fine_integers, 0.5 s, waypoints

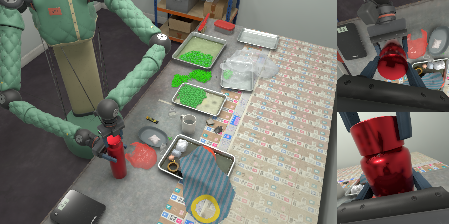R 955 103 193, 70 71 -4, 71 -70 0, 81. L 940 88 279, 0 -1 -100, -34 94 -1, 66. Camera 1830 33 1376, -65 24 -72, 33 94 1
95483,10275,19290,-17933,-7479,-17292,8054,93961,8803,27918,-5440,30938,-111,6619

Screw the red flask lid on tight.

95451,10267,19264,-17820,-7570,-17290,7037,94001,8880,27950,2761,31351,-50,5633
